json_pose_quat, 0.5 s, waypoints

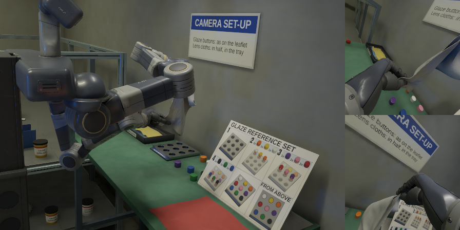R 585 64 413, 54 -3 -84, 82 -19 54, 0, tips 14 46 124, 25 49 125, 6 52 127, -10 43 56, -22 42 51. L 532 110 228, 91 -21 -36, -27 -96 -12, 0, tips 15 -42 125, 25 -48 125, 6 -50 125, -10 -43 56, -22 -42 51. Base. Camera -177 -1061 627, 51 82 -26, 85 -52 6
{"right": {"position": [0.585, 0.064, 0.413], "rotation": [0.192, 0.742, 0.608, 0.206], "gripper": 0.000, "thumb": [0.014, 0.046, 0.124], "index": [0.025, 0.049, 0.125], "middle": [0.006, 0.052, 0.127], "ring": [-0.010, 0.043, 0.056], "little": [-0.022, 0.042, 0.051]}, "left": {"position": [0.532, 0.110, 0.228], "rotation": [0.030, 0.812, -0.145, 0.565], "gripper": 0.000, "thumb": [0.015, -0.042, 0.125], "index": [0.025, -0.048, 0.125], "middle": [0.006, -0.050, 0.125], "ring": [-0.010, -0.043, 0.056], "little": [-0.022, -0.042, 0.051]}, "base": [0.000, 0.000, 0.000]}

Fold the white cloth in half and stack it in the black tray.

{"right": {"position": [0.577, 0.011, 0.383], "rotation": [0.167, 0.736, 0.628, 0.188], "thumb": [0.021, 0.087, 0.096], "index": [0.016, 0.027, 0.113], "middle": [0.004, 0.029, 0.111], "little": [-0.021, 0.041, 0.052]}, "left": {"position": [0.527, 0.108, 0.220], "rotation": [0.011, 0.827, -0.274, 0.491], "thumb": [0.022, -0.088, 0.096], "index": [0.015, -0.026, 0.113], "middle": [0.004, -0.030, 0.111], "little": [-0.021, -0.041, 0.051]}}
